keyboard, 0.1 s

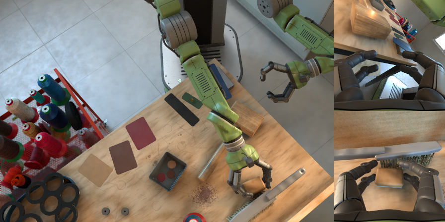R 167 1015 135, 39 53 -75, -89 0 -46, 43, tips 18 -32 142, 18 27 140, -18 39 142, -18 -39 142. L 228 1015 478, -92 32 -23, -38 -56 74, 50, tips 18 33 132, 18 -33 132, -18 -32 132, -18 33 132. Camera 1051, -10 92 37, 99 11 0

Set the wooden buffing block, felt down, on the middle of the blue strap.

R> r3
